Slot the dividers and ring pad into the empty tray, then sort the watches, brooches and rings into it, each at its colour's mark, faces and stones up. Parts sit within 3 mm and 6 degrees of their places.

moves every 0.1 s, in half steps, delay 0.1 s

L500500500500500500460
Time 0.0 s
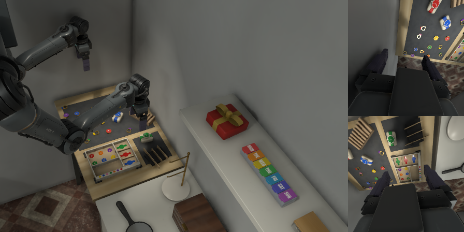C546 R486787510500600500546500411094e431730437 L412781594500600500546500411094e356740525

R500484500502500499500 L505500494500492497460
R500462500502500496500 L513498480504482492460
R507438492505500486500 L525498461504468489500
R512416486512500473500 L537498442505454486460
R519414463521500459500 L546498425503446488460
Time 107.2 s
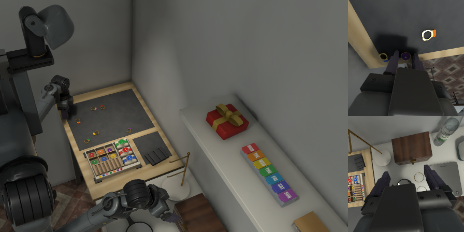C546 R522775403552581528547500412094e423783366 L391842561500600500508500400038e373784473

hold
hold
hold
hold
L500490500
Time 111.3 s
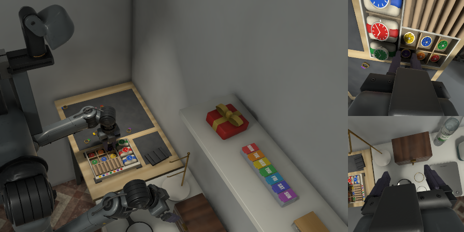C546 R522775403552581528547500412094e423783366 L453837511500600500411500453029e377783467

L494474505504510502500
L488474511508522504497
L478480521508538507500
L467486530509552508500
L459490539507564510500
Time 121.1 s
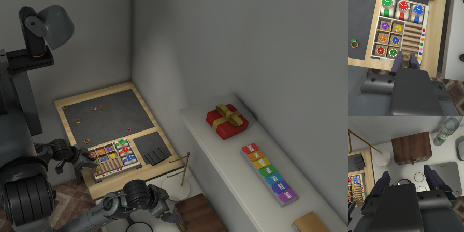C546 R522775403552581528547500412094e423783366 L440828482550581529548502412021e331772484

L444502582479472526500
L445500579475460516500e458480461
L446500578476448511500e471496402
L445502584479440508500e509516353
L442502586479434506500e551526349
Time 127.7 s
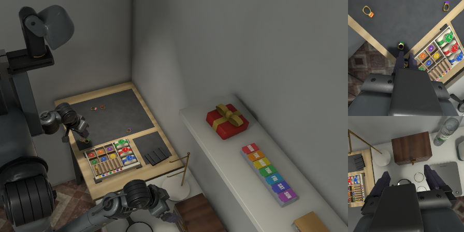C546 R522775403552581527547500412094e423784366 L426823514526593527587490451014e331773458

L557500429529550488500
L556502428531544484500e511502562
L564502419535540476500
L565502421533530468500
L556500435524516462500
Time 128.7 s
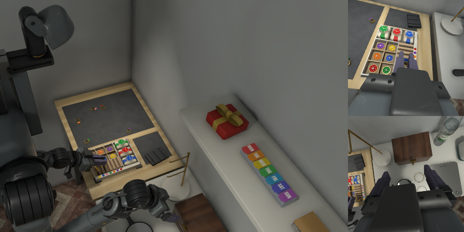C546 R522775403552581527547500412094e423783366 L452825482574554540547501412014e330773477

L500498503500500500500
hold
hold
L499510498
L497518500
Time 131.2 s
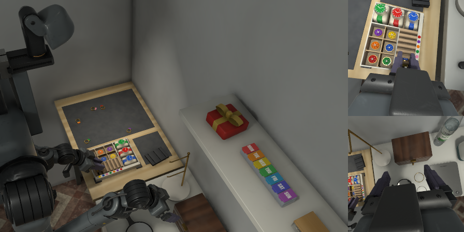C546 R522775403552581528547500412094e423783365 L449832480559574531546500411024e333774476

hold
hold
hold
L492488496
L486476495500500503500
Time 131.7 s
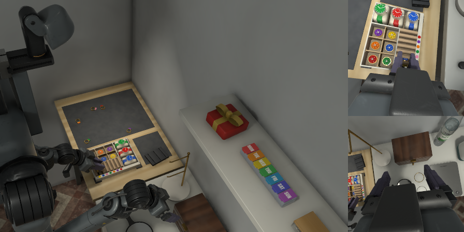C546 R522775403552581528547500412094e423783366 L449831480559574531546500411021e333774476

L485482506498500511500
L489492526496498521505
L488496557493496530500
L483500583492498539500
L478502610491502542500
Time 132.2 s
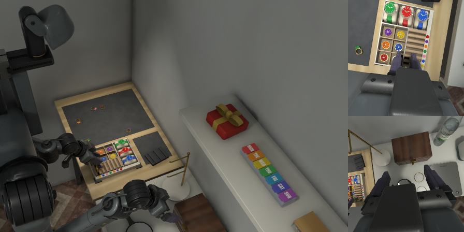C546 R522775403552581527547500412094e423783366 L445828488544585529547505412026e334775477

L475500626493504543500
L469502628491508542500
L472500629491510534500
L472502629490510530500
L473502633490512527500
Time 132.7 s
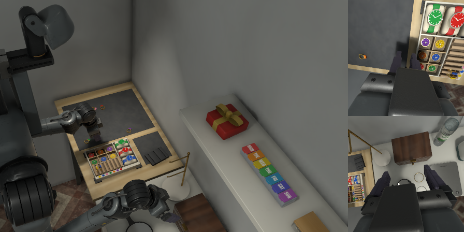C546 R522775403552581527547500412094e423783365 L438829522512597519537513408026e349780472

L476502634490514523500
L479502631489516518500
L479504628490518513500
L481504627489518506500
L484508615490518500500
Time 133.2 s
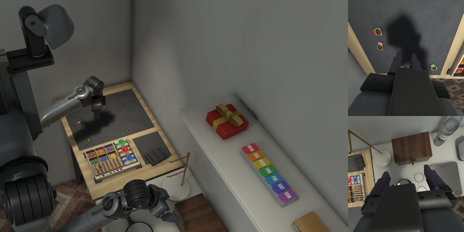C546 R522775403552581528547500412094e423783365 L431830558497600507520508402026e373782483

L486512598493516498500
L490522570495512496500
L494526542495508496500
L499518518499504498500
L499506506
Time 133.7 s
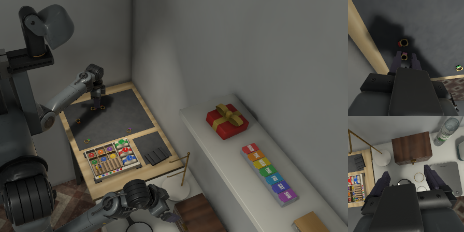C546 R522775403552581528547500412094e423783366 L429835577500600499509499400026e386777497

hold
hold
L497482500
L492470499500500500504
L475480496
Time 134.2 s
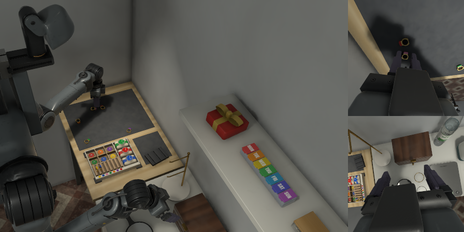C546 R522775403552581528547500412094e423783366 L428832578500600500508500400026e386777498

L462498496
L469518496
L489528498
L500520500
L500506500
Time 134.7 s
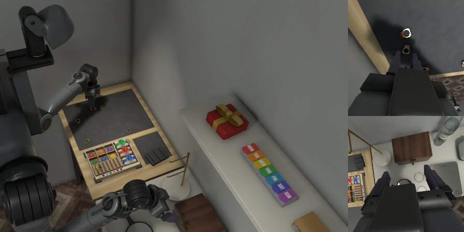C546 R522775403552581528547500412094e423783366 L422835577500600500508500400030e383779495

hold
hold
hold
hold
L500514500
L503526500500498500500
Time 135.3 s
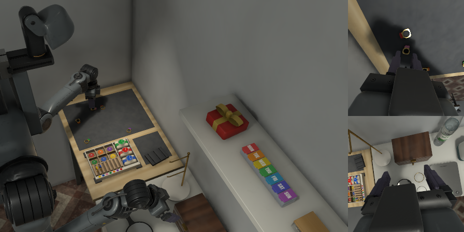C546 R522775403552581528547500412094e423783366 L422835577500600500508500400030e383779495

L503532500
L502530499
L500522500
L500514500500500500489
hold
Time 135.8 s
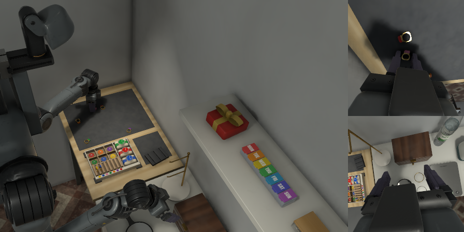C546 R522775403552581528547500412094e423783366 L422843577500600500509500400030e384778496

L500502500
hold
hold
hold
L500498500
L500494500500500500497
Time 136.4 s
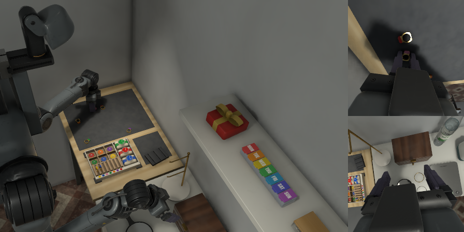C546 R522775403552581528547500412094e423783366 L422843577500600500509500400022e384778496

L500488500
L500480500
L500476500
L500496500
L500520500
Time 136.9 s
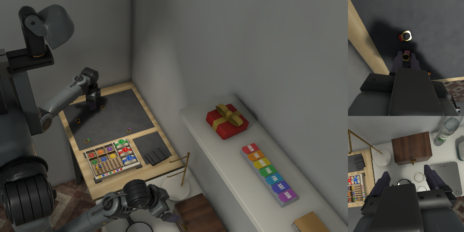C546 R522775403552581528547500412094e423783366 L422839577500600500509500400022e384778496

L500524500
L500514500502500499508
hold
hold
hold
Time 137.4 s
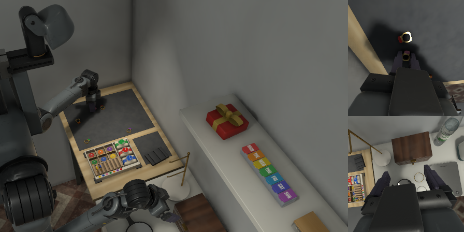C546 R522775403552581528547500412094e423783366 L422843577500600500509500400022e384779495

hold
hold
hold
hold
L500490500
L503478500
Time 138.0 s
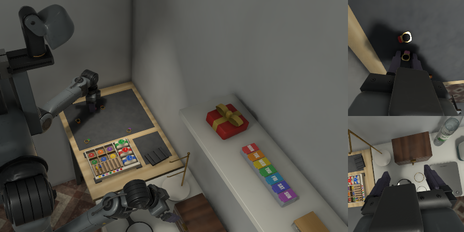C546 R522775403552581528547500412094e423783366 L422842577500600500509500400030e383779495

L513474500
L524474502500500500497
L528476504
L525478504
L514488502
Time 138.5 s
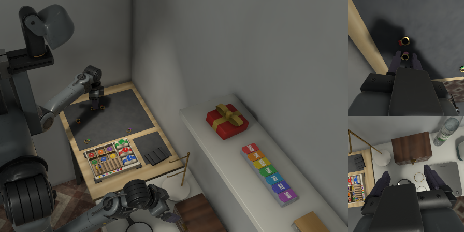C546 R522775403552581528547500412094e423783366 L427836577500600501509501400030e385778497

hold
hold
hold
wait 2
L497482500
L493470498500502500503
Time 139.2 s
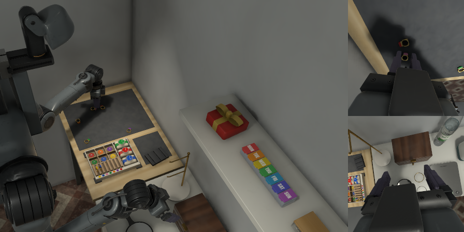C546 R522775403552581528547500412094e423783366 L428835578500600500509500400027e386777497

L477480500500504500500
L463500498498506501500
L472518496498506501500
L489526498
L500518500
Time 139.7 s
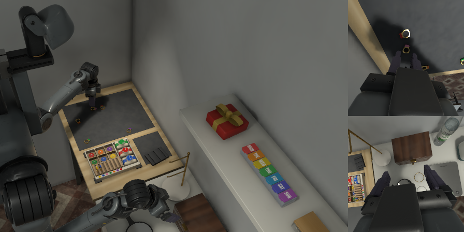C546 R521775403552581528547500412094e423783366 L422833577500600500505500400030e384778496

hold
hold
L500514500500498500500
L500528500500496500500
L500532500
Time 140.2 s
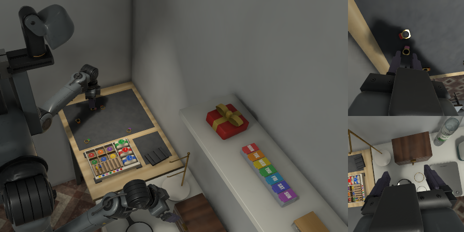C546 R522775403552581528547500412094e423783366 L422836577500600500506500400030e384778495

L500528500
L500522500
L500514500502500499489
L500506500
hold
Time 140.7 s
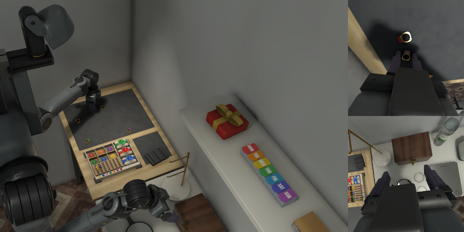C546 R522775403552581528547500412094e423783366 L422843577500600500507500400030e384778496

hold
hold
L500494500
L500488500
L500480500
